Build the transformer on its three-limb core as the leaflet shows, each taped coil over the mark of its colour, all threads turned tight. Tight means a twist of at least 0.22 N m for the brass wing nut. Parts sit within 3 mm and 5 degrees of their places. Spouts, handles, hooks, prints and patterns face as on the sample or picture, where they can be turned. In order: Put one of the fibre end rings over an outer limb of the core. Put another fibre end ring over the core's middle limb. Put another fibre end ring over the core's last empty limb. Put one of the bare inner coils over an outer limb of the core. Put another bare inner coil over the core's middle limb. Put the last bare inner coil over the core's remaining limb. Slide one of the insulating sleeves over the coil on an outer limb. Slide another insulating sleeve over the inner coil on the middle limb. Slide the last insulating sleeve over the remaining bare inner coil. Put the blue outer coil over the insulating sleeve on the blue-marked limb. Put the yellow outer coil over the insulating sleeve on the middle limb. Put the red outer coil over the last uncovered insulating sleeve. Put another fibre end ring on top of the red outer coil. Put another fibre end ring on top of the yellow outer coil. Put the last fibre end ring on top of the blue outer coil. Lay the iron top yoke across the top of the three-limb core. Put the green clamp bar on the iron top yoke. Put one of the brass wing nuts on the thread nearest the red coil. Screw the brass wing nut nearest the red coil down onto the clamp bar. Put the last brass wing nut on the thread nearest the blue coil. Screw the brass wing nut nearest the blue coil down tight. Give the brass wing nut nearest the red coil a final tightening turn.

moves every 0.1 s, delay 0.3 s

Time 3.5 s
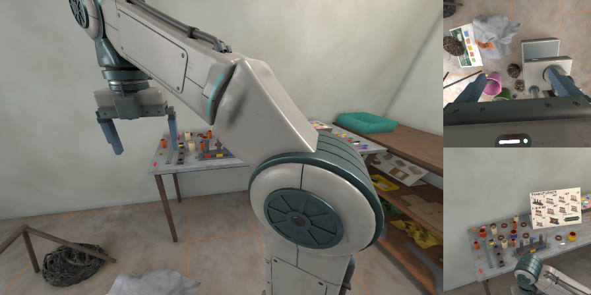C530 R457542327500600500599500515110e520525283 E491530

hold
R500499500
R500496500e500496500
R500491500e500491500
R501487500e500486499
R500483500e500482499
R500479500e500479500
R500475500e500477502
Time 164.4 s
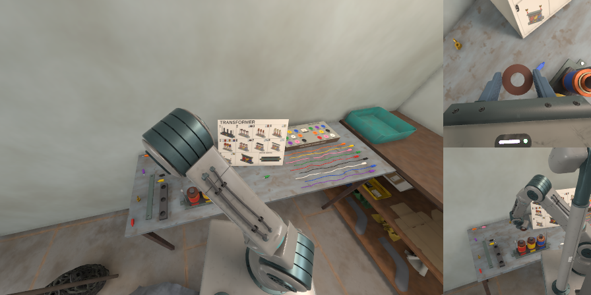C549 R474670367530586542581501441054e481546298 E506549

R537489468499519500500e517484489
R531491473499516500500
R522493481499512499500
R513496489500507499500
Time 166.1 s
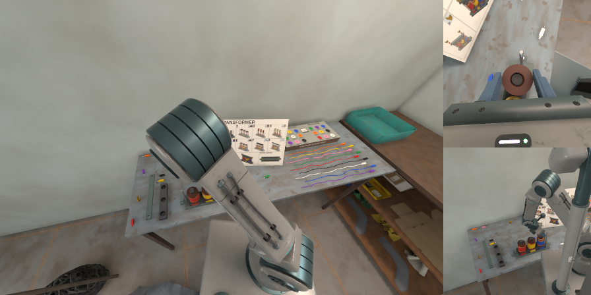C549 R500669344546585524546500411054e487539293 E506549

R500512500
R500507500
R500503500
hold
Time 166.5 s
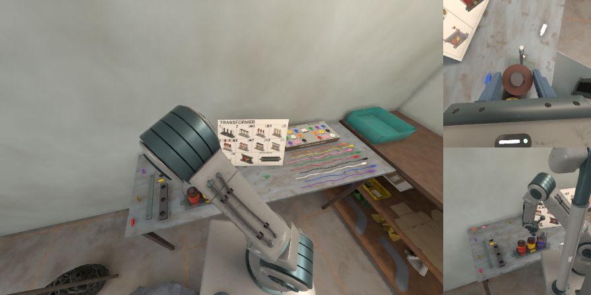C549 R500674344546585524546500411054e483543294 E506549

hold
R500500500
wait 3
R500500500500500500510
hold
hold
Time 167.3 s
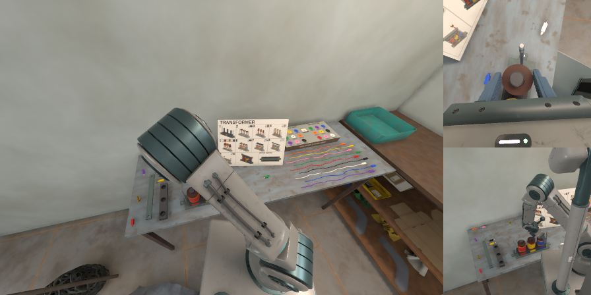C549 R500675344546585524546500411054e481544295 E506549

hold
R500497500
R500491499
R496482495499498501500
R487474487499493502500
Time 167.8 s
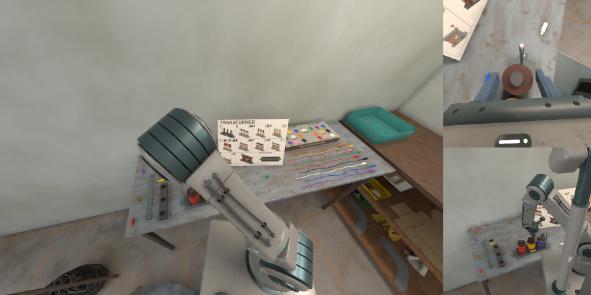C549 R500675344546585524546500411064e481544295 E506549

R477473480498488504500
R468480473496485505500
R464487472495483506500
R461491473495481506500
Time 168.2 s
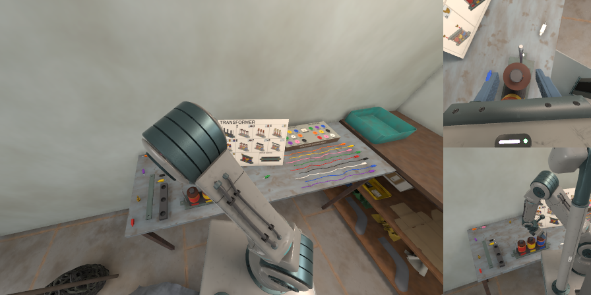C549 R498669342544586525549500413064e486539291 E506549

R460492476494481506500
R460493479494481505500
R460493484493481505500
R460494486493481505500
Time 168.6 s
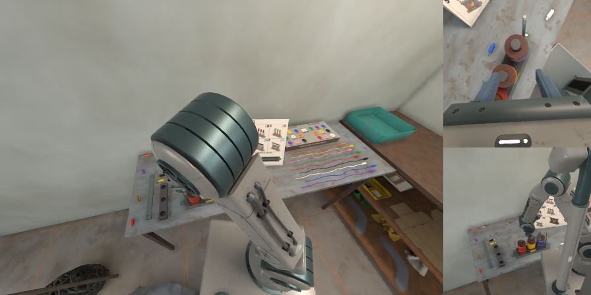C549 R484662331531590529568500427064e494531283 E506549

R459497489493481504500
R459504493493481504500
R458511497492481503500
R459520500492481503500
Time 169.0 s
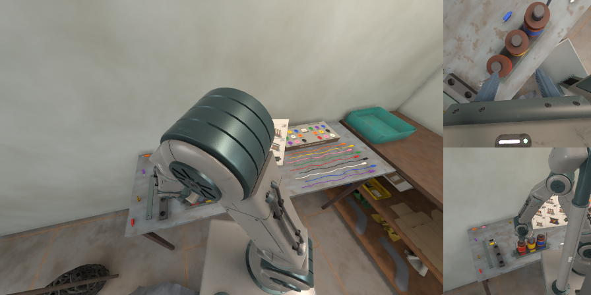C549 R468659324517595527585500447064e498530282 E506549

R459527503492481502500
R458530506492481502500
R458530510492481502500
R458530514492481501500
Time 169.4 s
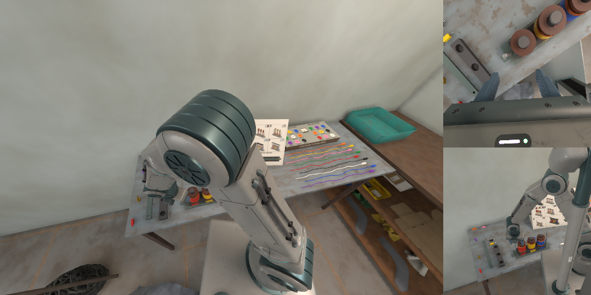C549 R451663323507598520596499471064e493534288 E506549

R459530516492481500500
R461528518493483500500e486542543
R467524518494485500500e489539537
R476517515495489500500e493530526
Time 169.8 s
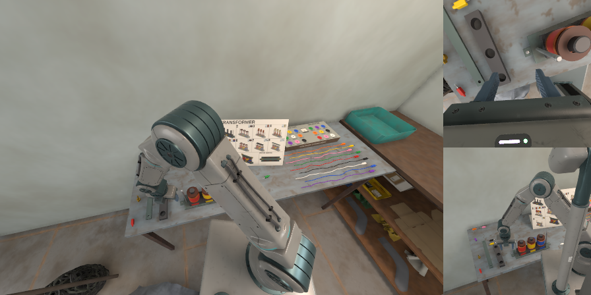C549 R434675326501599510600499498064e483546302 E506549

R485510509497493500500
R493504504
hold
hold
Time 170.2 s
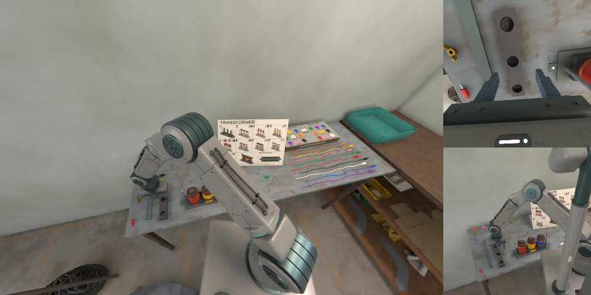C549 R421685333501600501598499519064e478561316 E506549

hold
R500508500500500500496
R500516500
R501528500500499500500
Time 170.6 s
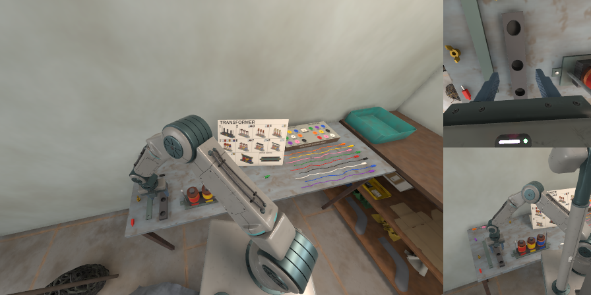C549 R419686334500600500598500521064e478563318 E506549

R500533500
R500531500
R500522500
R501511500
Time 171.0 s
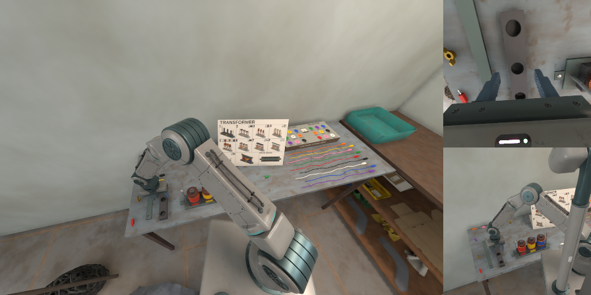C549 R419692334500600500598500521060e476567319 E506549

hold
hold
hold
R500499500500500500466
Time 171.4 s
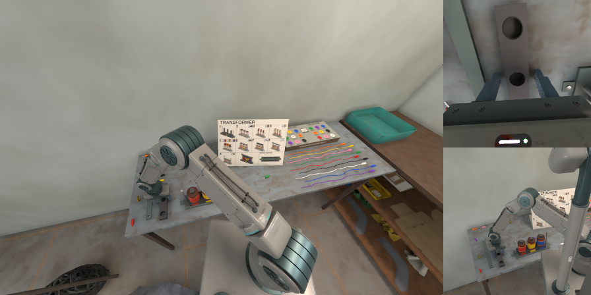C549 R420702334500600500598500522060e472574320 E506549

hold
hold
hold
R500496500
R500490500
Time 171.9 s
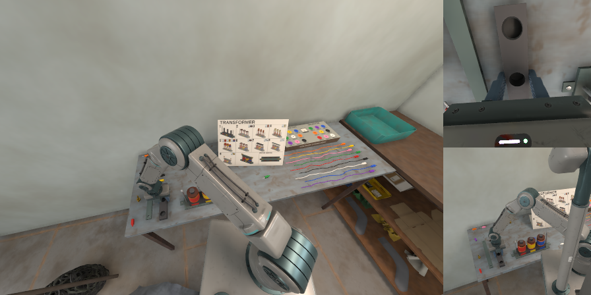C549 R420702334500600500598500522038e472574320 E506549

R504478498500498501500
R509463495500495501500
R517452492500490500500
R523448489500486500500
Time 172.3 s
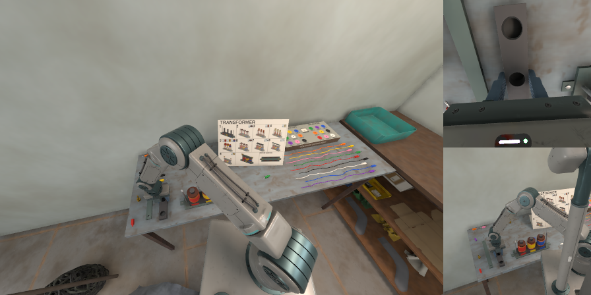C549 R420700334500600500598500522038e473573319 E506549

R529449488500482500500
R531449488500481500500
R531450491500480499500e541463493
R530451493500480499500e542467492
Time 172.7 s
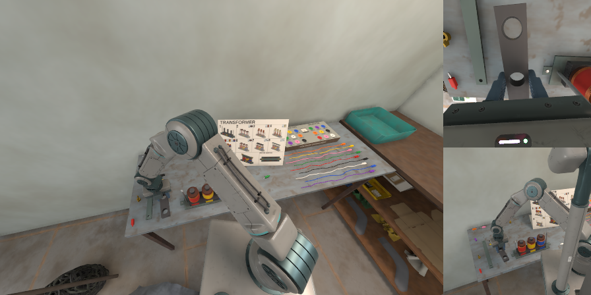C549 R427683330500600500593500537038e481559317 E506549

R530458495500480500500e539472492
R529468497500481500500
R529480499500481500500
R527489502500481500500
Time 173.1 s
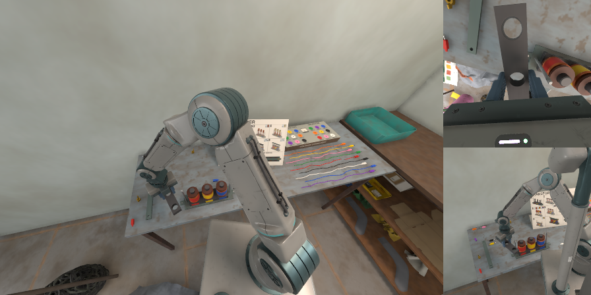C549 R438664327500600500580500561038e497544314 E506549

R527494504500480500500
R526497506500480499500
R525498508500481499500
R524499511500481500500
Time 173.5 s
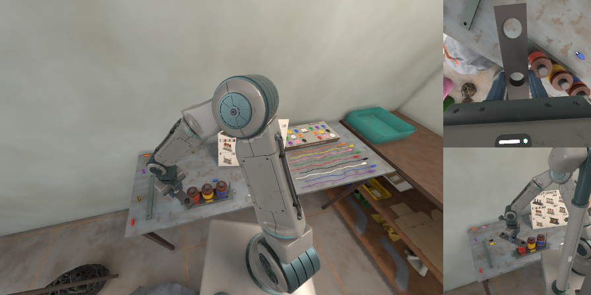C549 R449658327499600500560500580038e509536312 E506549

R524499513500481500500
R524499514500481500500
R523499516501482500500
R522500519501482500500
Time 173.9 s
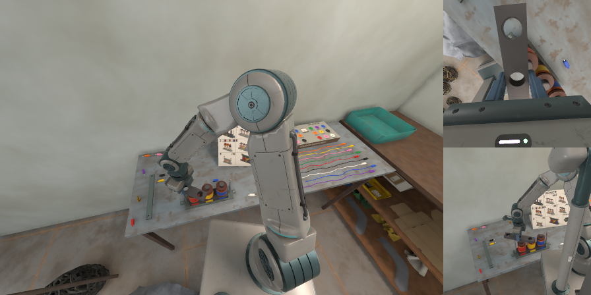C549 R459658330500600500536500593038e517535313 E506549

R522500522500481499500
R522502523500481499500
R520505524500481500500
R517510524500483500500
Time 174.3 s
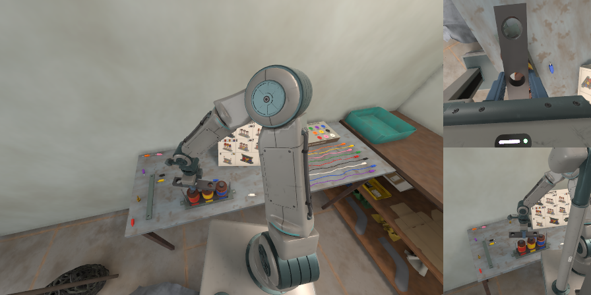C549 R468659337500600500511500599038e524535316 E506549

R514513521500486500500e512515521
R510513516500491500500e508514518
R506508508500495500500e504509510
R502502503
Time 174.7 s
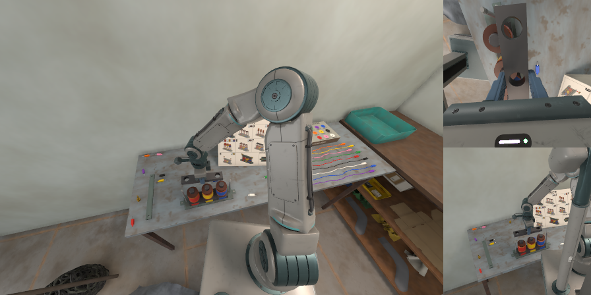C549 R476663347500600500485500599038e530538322 E506549

hold
hold
hold
R500497500500499501500
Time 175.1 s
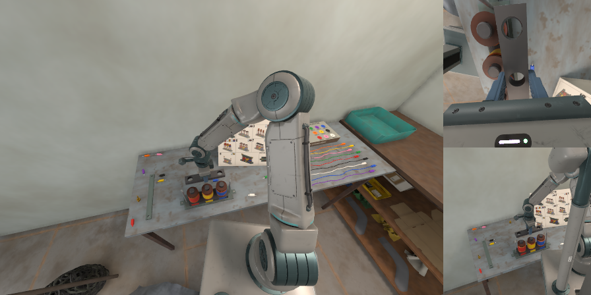C549 R478666350500600500479500598038e533542328 E506549

hold
R501498497
R502499492
R503499487
R504499485
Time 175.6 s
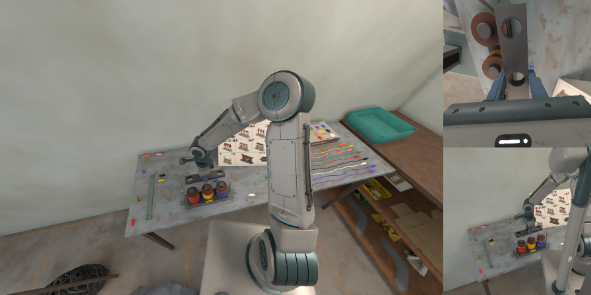C549 R478666350499600500478500597038e533542328 E506549

R504499485
R504499485
R503498485
R503499485
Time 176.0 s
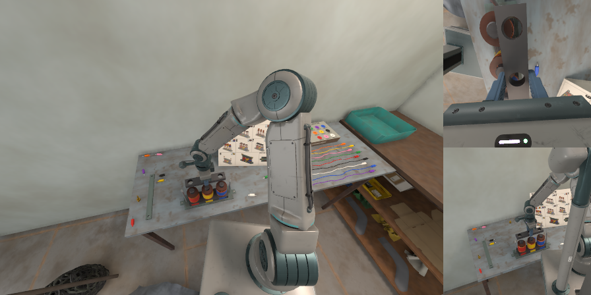C549 R479667345499600500478500597038e532541326 E506549

R502501489
R501504494
R501506498
R501507500
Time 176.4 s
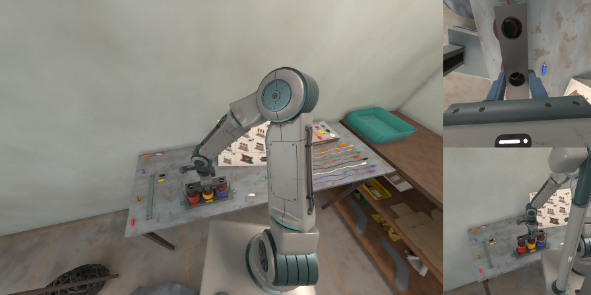C549 R480668340500600500478500598038e531539323 E506549

R500507500
R500508500
R500507499
hold
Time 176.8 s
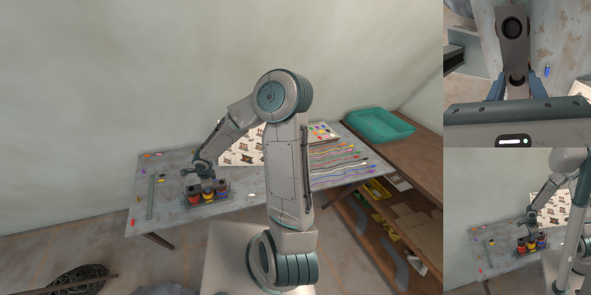C549 R480671339500600500478500598038e529540324 E506549

hold
hold
R500497500
hold
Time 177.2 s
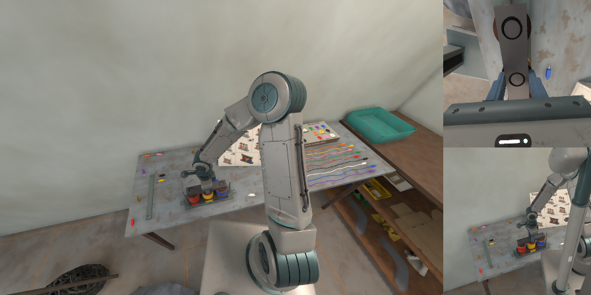C549 R480674339500600500478500598038e527542326 E506549

hold
hold
R500500500500500500512
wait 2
R501495500
R500488499
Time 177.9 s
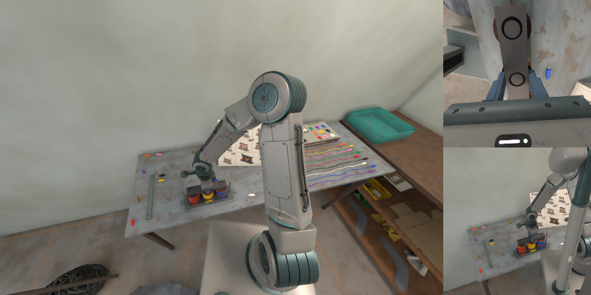C549 R480674339500600500478500597050e527542326 E506549

R494477499500504500500
R485470497500509500500
R475472497500514500500
R468482496500517500500
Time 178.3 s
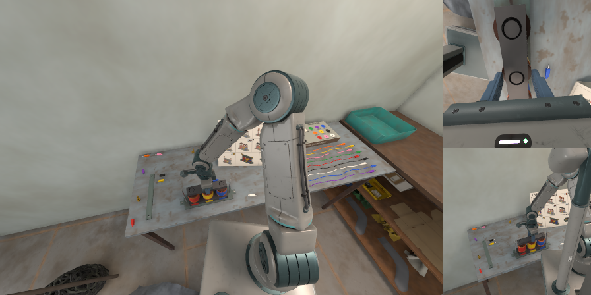C549 R480672339500600500478500597050e529541325 E506549

R464490496500520500500
R463493495500521500500
R463493495500521501500
R464494495500521501500
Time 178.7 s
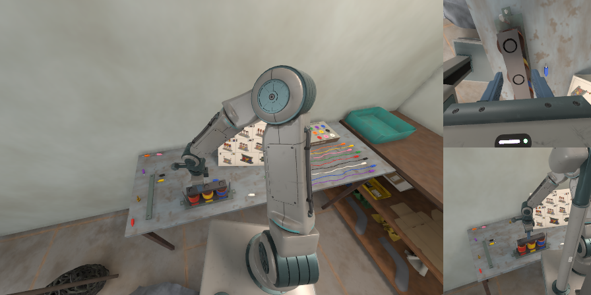C549 R471662338500600500495500600050e527537320 E506549

R464496496500521500500
R464499496500521500500
R463506496500520500500
R464513496500520501500
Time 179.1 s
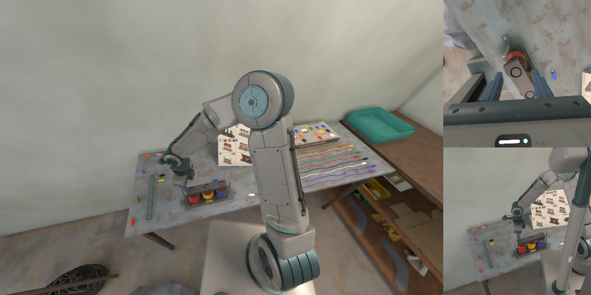C549 R457659336499600500524500597050e517538318 E506549

R464519495500521501500
R463521495500521501500
R463521495500521500500
R463522496500520500500
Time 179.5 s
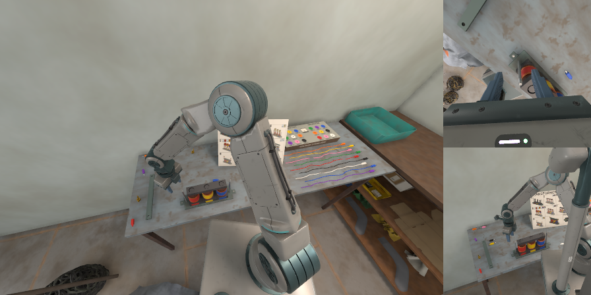C549 R442661335500600500550500587050e505543319 E506549

R464522496500520500500e468525500
R464522496500521501500
R464522496500521501500
R464522496500521501500
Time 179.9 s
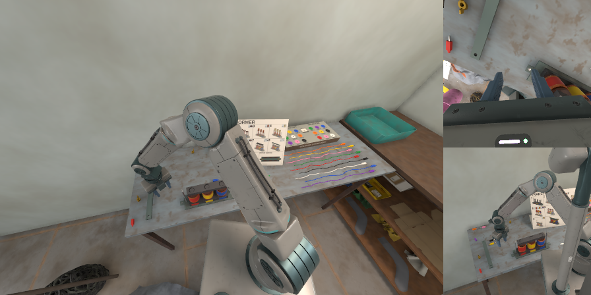C549 R427670333500600500573500568050e491551318 E506549

R465521496500520500500
R467519496500518500500
R474515497501514500500
R482511497501510501500
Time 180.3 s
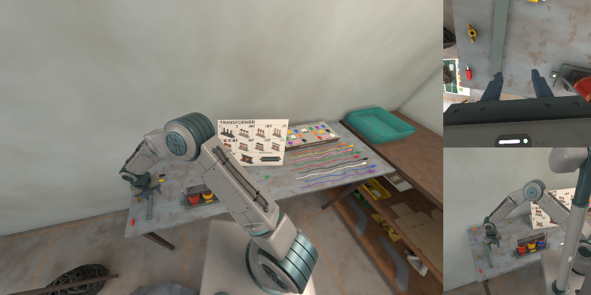C549 R413679331500600500590500544050e478562317 E506549

R491505498500506501500
R497502500
hold
hold
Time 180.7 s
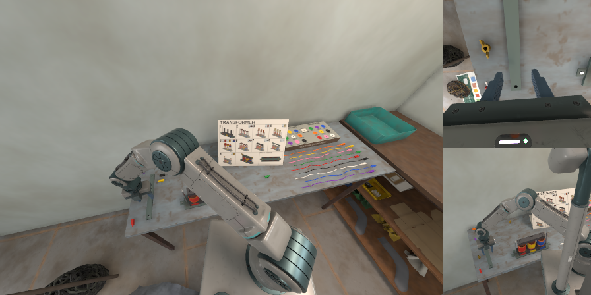C549 R402686330500600500597500525050e469572314 E506549

hold
R498499508
R496500517
R493505529
R492512535
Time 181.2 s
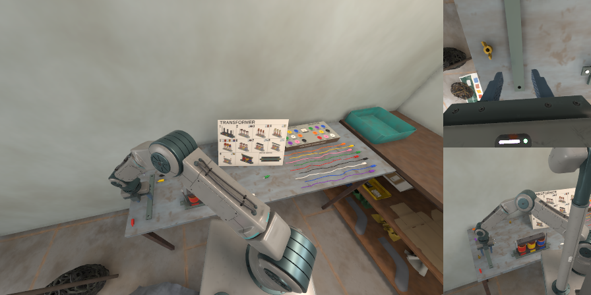C549 R401686330500600500597500523050e468572314 E506549

R495527526
R498537511
R500535501
R499524500
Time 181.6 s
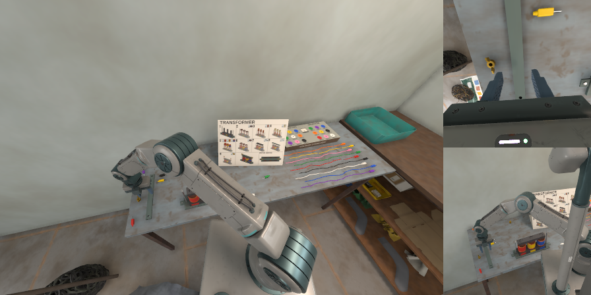C549 R399688340500600500597500523050e468579318 E506549

R500512500
hold
hold
hold
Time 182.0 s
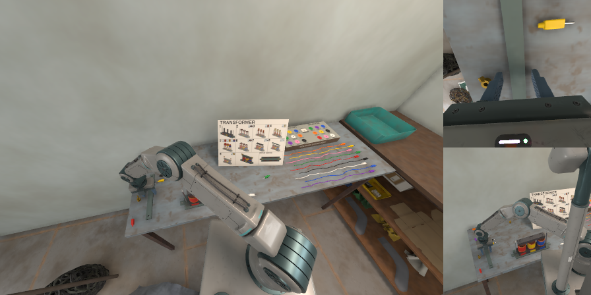C549 R398701343500600500597500523050e465589320 E506549

hold
R500500500500500500466
hold
hold
hold
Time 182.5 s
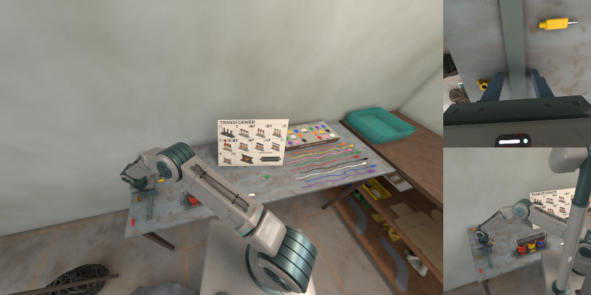C549 R398702343500600500597500523050e465590320 E506549

R500496499
R501490499
R504477500500498500500
R509465501500495500500e515471503
R517457502500491500500e521462505
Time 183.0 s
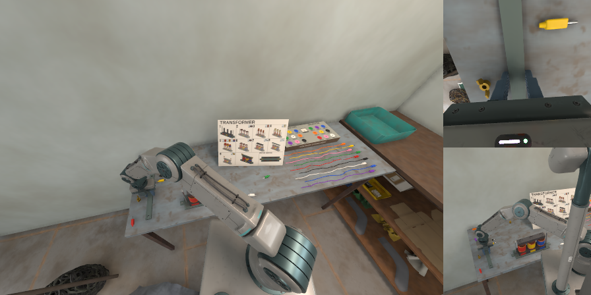C549 R398702343500600500597500523028e465590320 E506549

R527454503500486500500e528456506
R533455503500482500500e532456506
R536457503500481500500e534458505
R535458503500481499500e535461504
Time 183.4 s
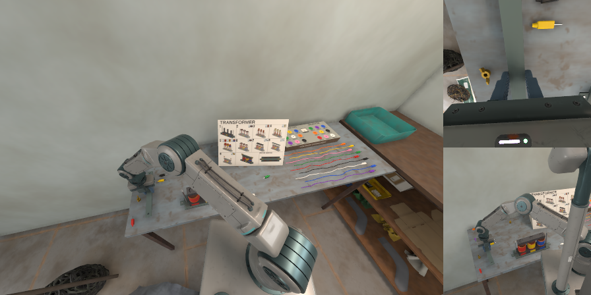C549 R402691343500600500596500529028e470580321 E506549

R535458503500481499500
R535460503500480499500
R536463504500480500500
R535470504500481500500
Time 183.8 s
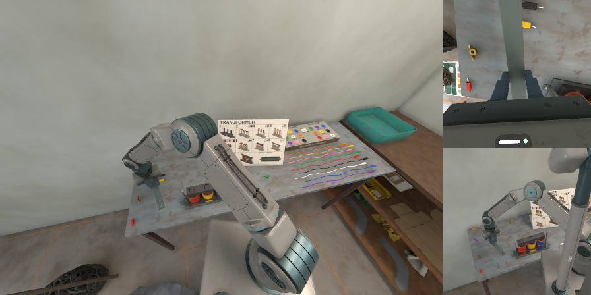C549 R415674344500600500585500552028e483563323 E506549

R535481503500481500500
R534491503500481500500
R535497503500481499500
R535500504500481499500
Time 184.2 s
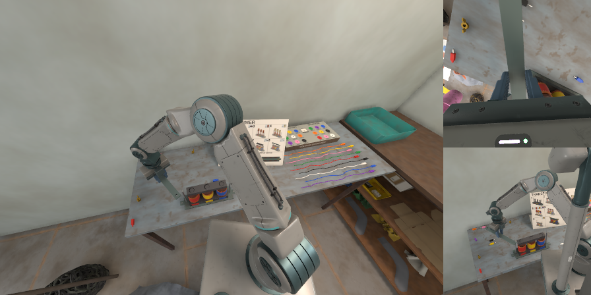C549 R429660345500600500568500573028e497550322 E506549

R535501503500481500500
R535501503500481500500
R535501503500481499500
R535501503500481499500
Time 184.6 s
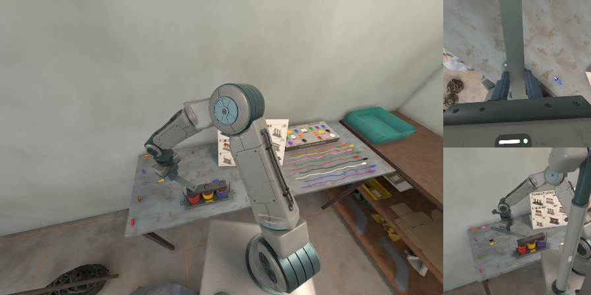C549 R442658347500600500546500589028e508545323 E506549

R534501503500481500500
R535501504500481500500
R535501503500481499500e527497502
R533501503500482499500
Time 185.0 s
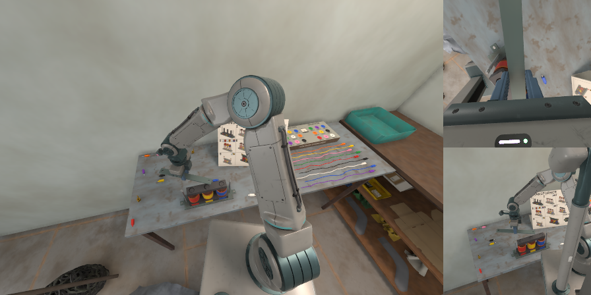C549 R456659348500600500520500598028e518542323 E506549

R530501503500483500500
R525500502500486500500
R518500501500490500500
R510499501500495500500
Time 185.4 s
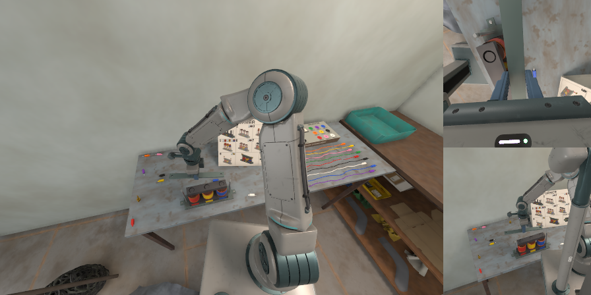C549 R470660349500600500493500600028e528540324 E506549

hold
hold
hold
R502500495
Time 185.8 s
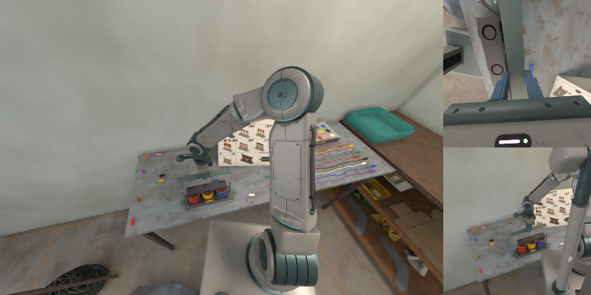C549 R477660350500600500478500598028e534539324 E506549

R503500489500499500500
R504501485
R504500484
R504501484
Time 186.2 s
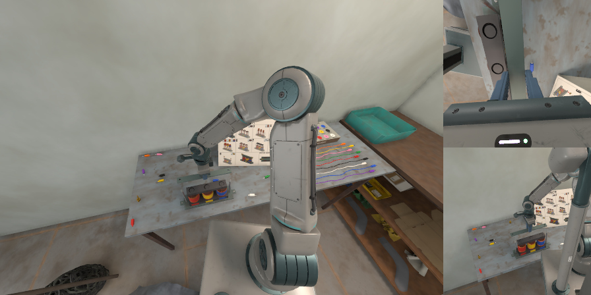C549 R478661349500600500478500598028e534539323 E506549

R504500485
R503502486
R503503490
R502505494
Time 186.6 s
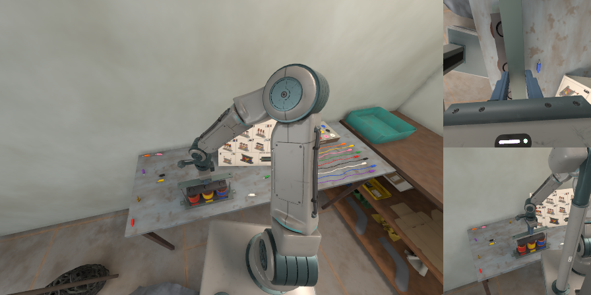C549 R479661342500600500477500597028e534537320 E506549

R500505498499500500500
R500504499
hold
hold
